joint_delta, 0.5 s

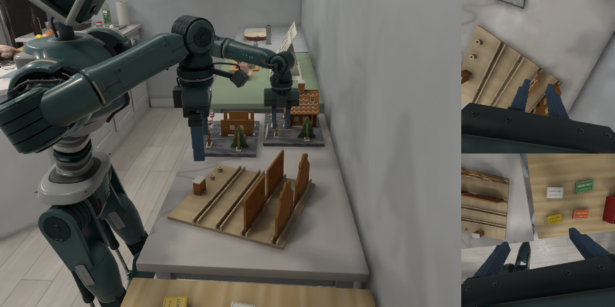R joints 122 69 -100 104 -74 107 -144, 402 -357 386, 0 0 -100, 0 -100 0, 110. L joints 93 13 -104 46 -78 83 120, 618 134 204, 0 0 -100, 100 -5 0, 30. Torso joints 480. Base. Camera 477 -1071 722, -2 89 -46, 100 0 -4

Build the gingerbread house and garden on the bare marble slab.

R501501500501500500501500 L501501500503500500501500 B489468374
